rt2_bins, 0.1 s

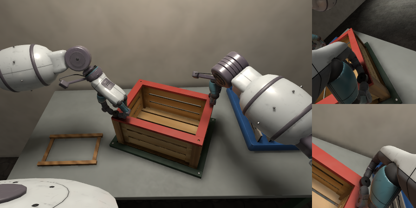R 836 -162 186, -1 1 -100, 100 7 -1, 11, tips 24 35 133, 26 78 135, 9 55 79. L 617 174 186, 1 0 -100, 2 100 0, 11, tips 25 -35 133, 26 -78 135, 9 -56 78. Base. Camera 191 -175 764, 65 28 -71, 36 -93 -3

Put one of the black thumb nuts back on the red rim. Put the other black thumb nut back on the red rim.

0 127 128 128 127 128 88 255 128 128 128 128 128 128 128 128 128 128 128 128 128 127 88 255 128 128 128 128 128 128 128 128 128 128 128 128
